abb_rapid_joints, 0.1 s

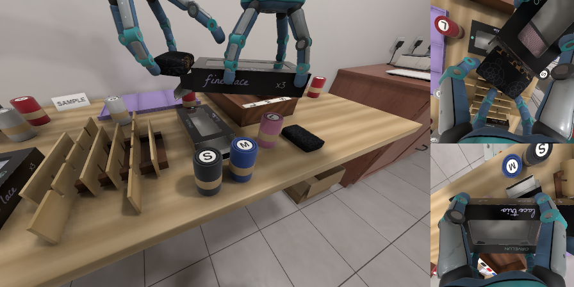R joints 102 38 -88 97 104 -77 33, 440 -60 160, 1 2 -100, 71 70 3, 126, tips 0 -72 122, 72 0 122, 0 72 122, -72 0 122. L joints 98 51 -82 110 -80 72 -15, 430 100 177, 7 -17 -98, -6 -98 16, 105, tips 0 97 106, 54 0 123, 0 -22 123, -37 0 124. Torso joints 410. Base. Camera 163 3 214, 78 3 -62, 4 -100 0
T_ROB_R: MoveAbsJ [102.3,37.9,-87.6,96.9,103.7,-76.5,32.7], vmax, fine, tool0;
T_ROB_R: g_MoveTo 126.1;
T_ROB_R: Set_thumb [0.0,-72.3,122.3];
T_ROB_R: Set_index [72.1,0.0,122.0];
T_ROB_R: Set_middle [0.0,72.5,122.0];
T_ROB_R: Set_ring [-72.3,0.0,122.1];
T_ROB_L: MoveAbsJ [97.6,51.4,-82.0,110.0,-80.2,71.7,-15.4], vmax, fine, tool0;
T_ROB_L: g_MoveTo 105.0;
T_ROB_L: Set_thumb [0.0,96.5,106.3];
T_ROB_L: Set_index [54.2,0.0,122.8];
T_ROB_L: Set_middle [0.0,-21.8,123.5];
T_ROB_L: Set_ring [-37.0,0.0,124.2];
Set_torso [409.9];
Set_base [0.0,0.0,0.0];

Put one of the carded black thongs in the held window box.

T_ROB_R: MoveAbsJ [102.3,37.9,-87.5,96.9,103.7,-76.5,32.7], vmax, fine, tool0;
T_ROB_R: g_MoveTo 116.3;
T_ROB_R: Set_thumb [0.0,-58.2,126.3];
T_ROB_R: Set_index [51.1,-5.0,127.0];
T_ROB_R: Set_middle [1.0,53.3,127.1];
T_ROB_R: Set_ring [-53.2,-5.0,127.1];
T_ROB_L: MoveAbsJ [96.3,50.3,-82.8,110.0,-82.1,70.5,-14.5], vmax, fine, tool0;
T_ROB_L: g_MoveTo 105.1;
T_ROB_L: Set_thumb [0.0,98.5,104.6];
T_ROB_L: Set_index [41.1,0.0,122.9];
T_ROB_L: Set_middle [0.0,-21.5,123.3];
T_ROB_L: Set_ring [-24.9,0.0,122.3];
